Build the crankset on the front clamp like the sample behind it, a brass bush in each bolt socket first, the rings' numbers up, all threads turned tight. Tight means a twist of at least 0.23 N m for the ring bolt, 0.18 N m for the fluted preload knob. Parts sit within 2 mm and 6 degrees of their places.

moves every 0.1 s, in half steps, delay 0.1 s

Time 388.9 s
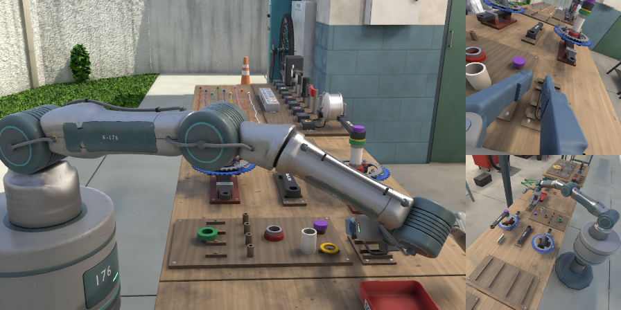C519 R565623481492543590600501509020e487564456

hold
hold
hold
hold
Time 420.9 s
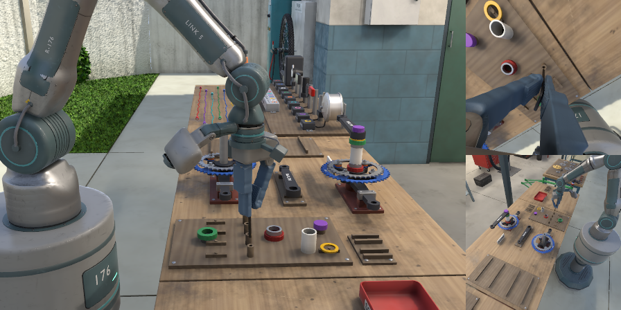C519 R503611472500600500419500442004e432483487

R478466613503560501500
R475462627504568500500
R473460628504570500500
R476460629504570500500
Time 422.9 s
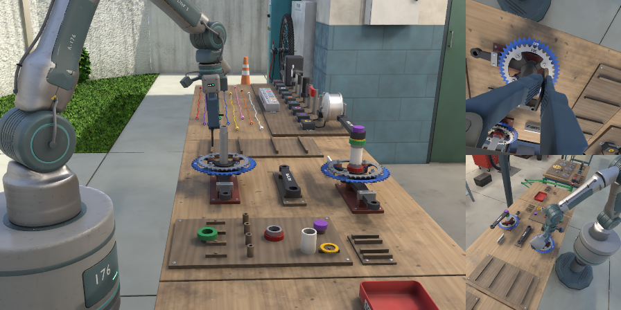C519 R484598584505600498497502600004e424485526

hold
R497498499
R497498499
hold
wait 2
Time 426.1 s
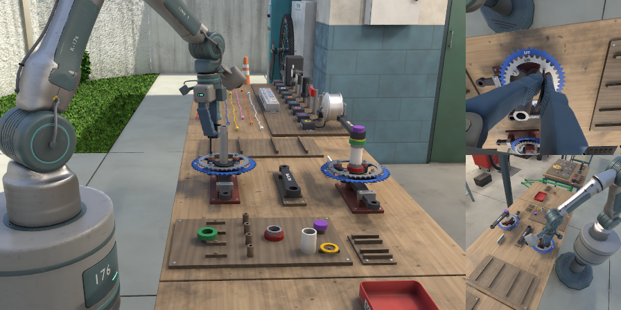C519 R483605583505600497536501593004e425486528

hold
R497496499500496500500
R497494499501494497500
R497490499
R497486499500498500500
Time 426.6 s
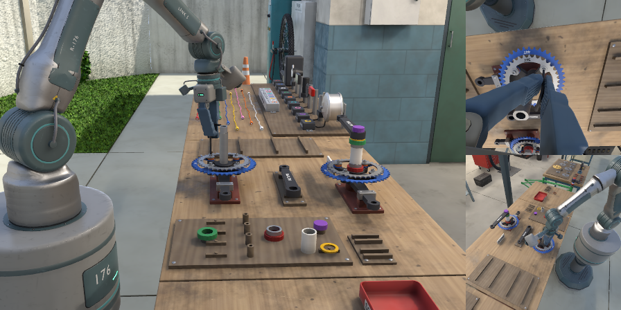C519 R483604583505600497534501594004e425486528

R498486501
R498488501500496500500
R502492504500480500500
R505494511500458500500
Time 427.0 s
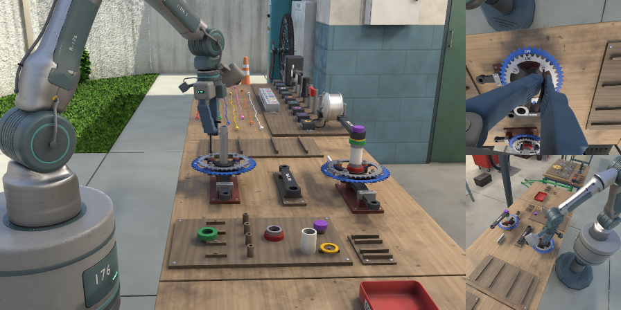C519 R483602584505600497533501595004e424485527

R512498519500430500500
R514498522502406499500
R516498522502396499500
R516496517500392500500
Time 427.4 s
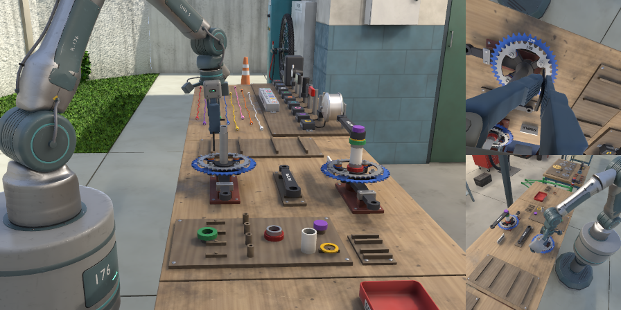C519 R485602586506600499495501600004e426486529

R518496512500392500500
R516496508500392500500
R517496504500392500500
R514498498498392501500
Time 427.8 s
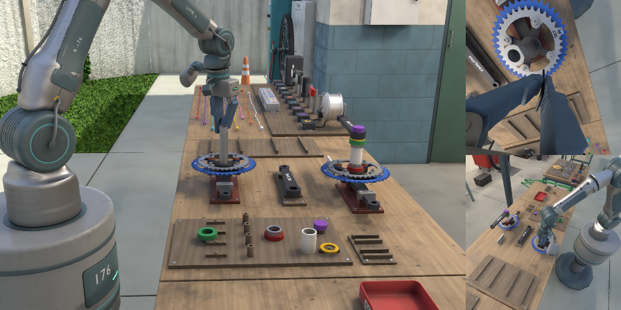C519 R489602590504600504425500567004e429488530

R517498493498392501500
R517496489500394500500
R517496484500394500500
R516496480499398498500
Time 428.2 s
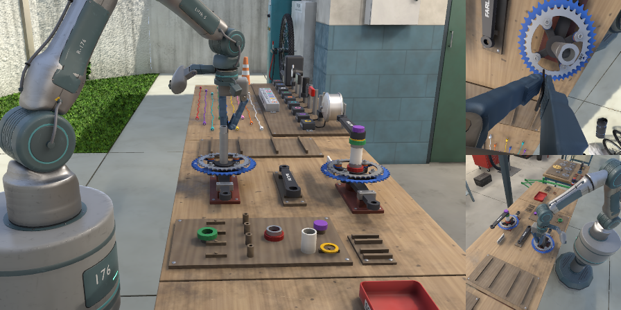C519 R493602590499600506400500493004e432490530

R513498479499410498500
R511496480499426498500
R507498486497448499500
R502498490497466499500
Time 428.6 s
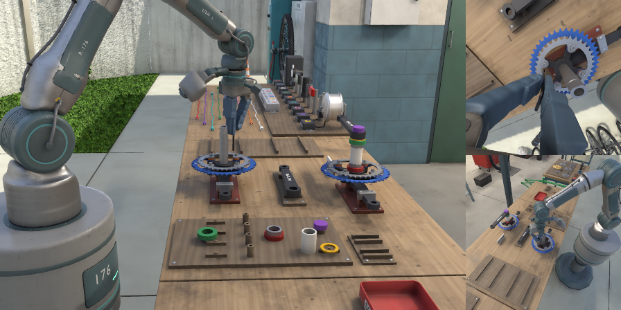C519 R497602586495600504432500427004e435491529

R500498496500484500500
R498496496
hold
hold
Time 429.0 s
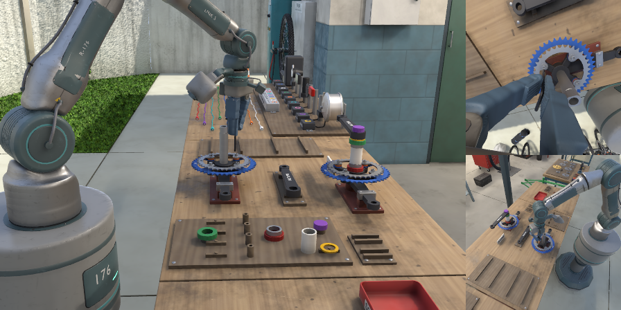C519 R498602584495600503444499417004e436491529

R497496499500498500500
hold
hold
hold
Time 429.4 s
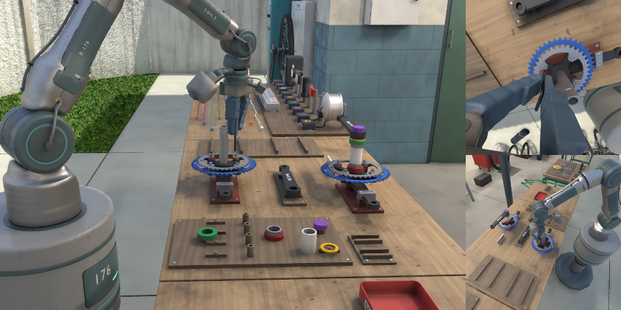C519 R498602584495600503445499416004e436491529

hold
R502502499502504499500
R506506498502510499500
R506506498500512500500
R501504497500512500500
R497504499499512498500
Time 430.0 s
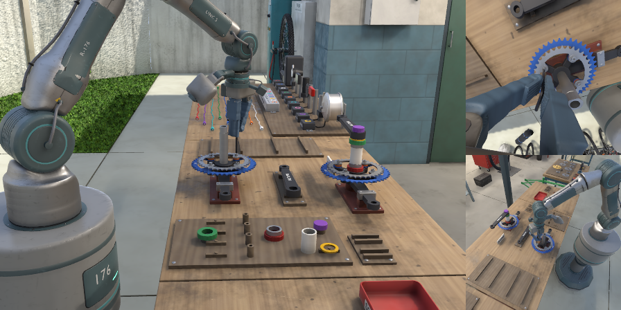C519 R499603584495600504440500420004e437492530

R497504499499514498500
R498504501500520500500
R498506501501526502500
R498506501501530502500
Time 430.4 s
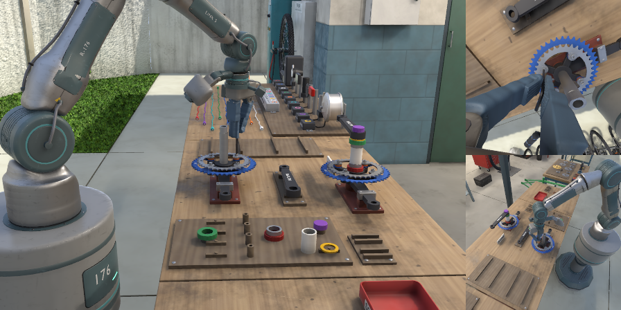C519 R499604584496600504432500427004e437492530

R497506499502532499500
R497506499502534499500
R497506499500534500500
R497506499499532503500
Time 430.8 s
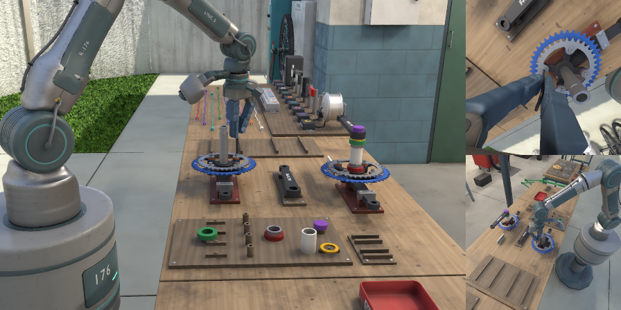C519 R499604585498600505417501445004e436491529

R497506499501532502500
R497506499501532502500
R497506497500532500500
R497506499500532500500
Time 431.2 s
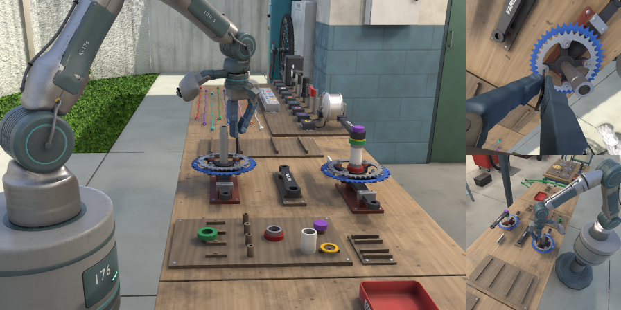C519 R500604585498600506406501466004e436491529

R497506497501532502500
R497506497501532502500
R497506497501532502500
R497506497500532500500
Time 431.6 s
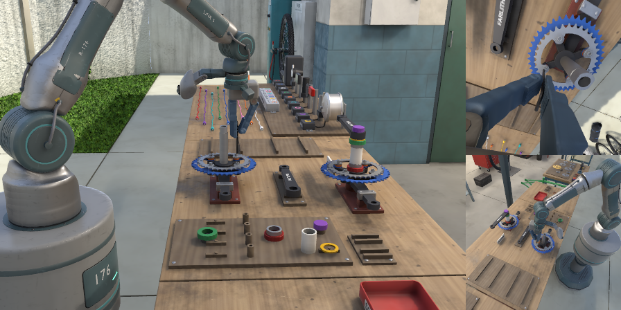C519 R500604585500600506401501489004e436491529

R497506497499532503500
R497506497499532503500
R497506497501532502500
R497506497500532500500
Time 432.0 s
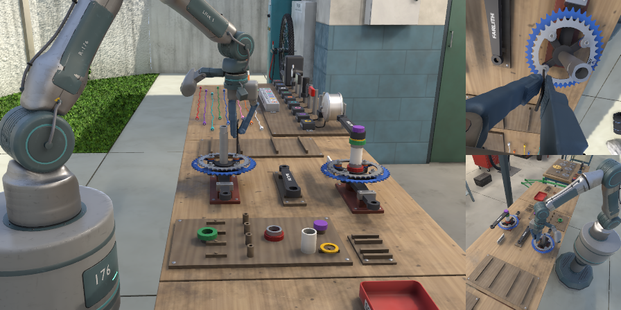C519 R500604585501600506401501512004e436491529

R497506497500532500500
R497506497499532503500
R497506497501532502500
R497506497501532502500
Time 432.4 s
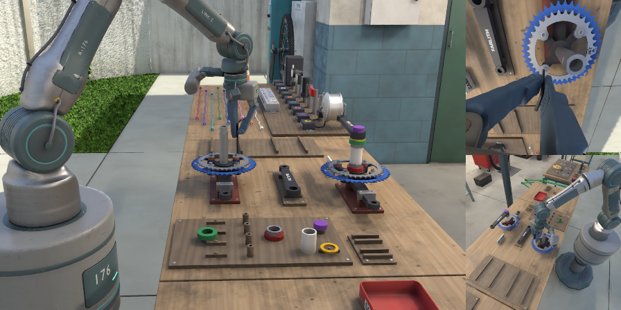C519 R501604585503600506405501532004e435491529

R495506498500532500500
R495506498499532503500
R495506498501532502500
R496506495501532502500
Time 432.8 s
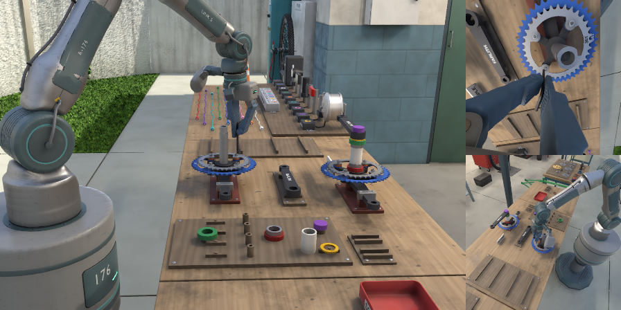C519 R501604585505600505415501553004e435491529

R494506496501532502500
R495506498501534502500
R495506498501534502500
R495506498501532502500
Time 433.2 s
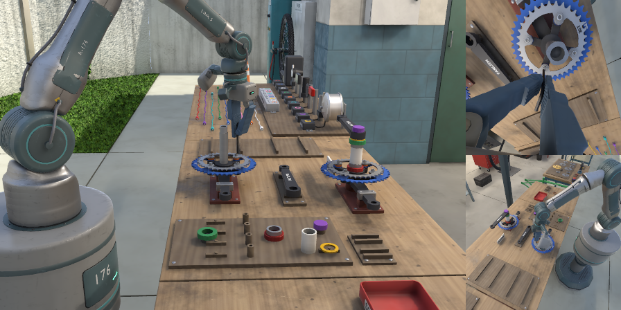C519 R501604585505600504433501574004e435491529

R495506498501532502500
R494506496501532502500
R494506496501532502500
R494506496501532502500
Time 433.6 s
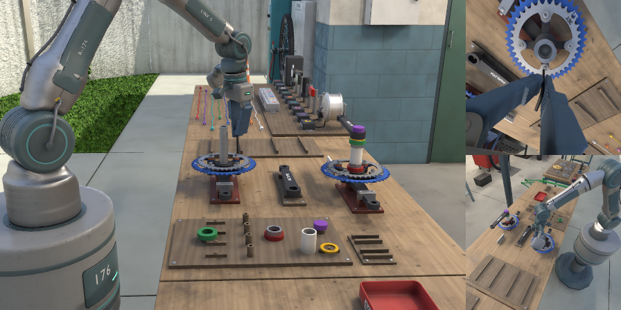C519 R502604585506600503452501588004e435491530

R495506498499532503500
R495506498499532503500
R494506496501532502500
R494506496503532501500
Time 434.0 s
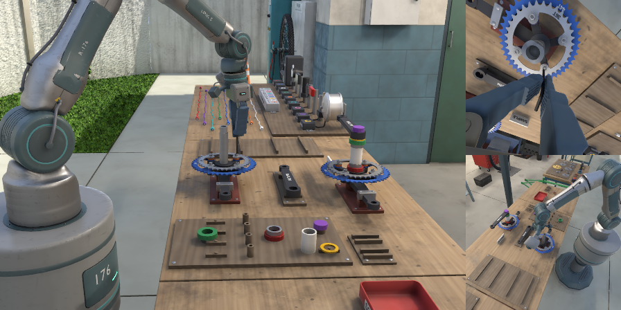C519 R502604584506600501474501596004e435491530

R496506495501532502500
R497506497499532503500
R495506498500530500500
R495506498500520500500
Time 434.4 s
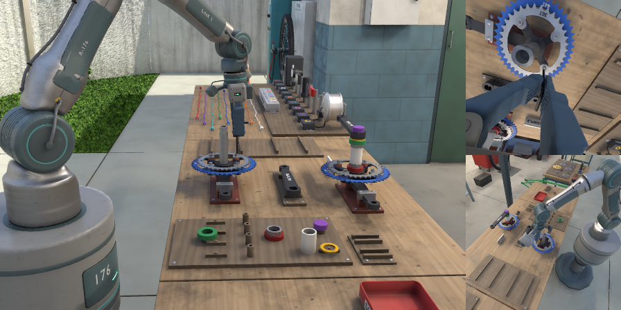C519 R502604584506600500497500600004e435491530

hold
hold
R495504498
R495502498
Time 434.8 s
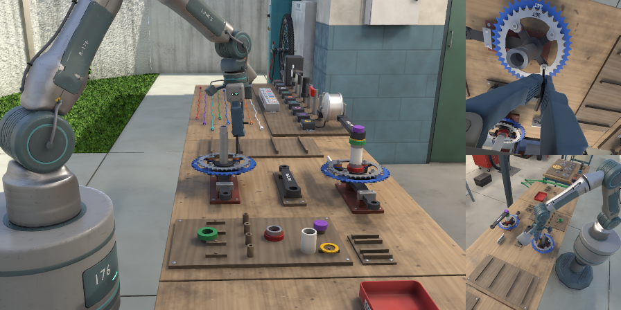C519 R502604584507600499506501600004e435491531

R495496498
R495492498
R497488497
R497486497500496500500
R497490499500480500500
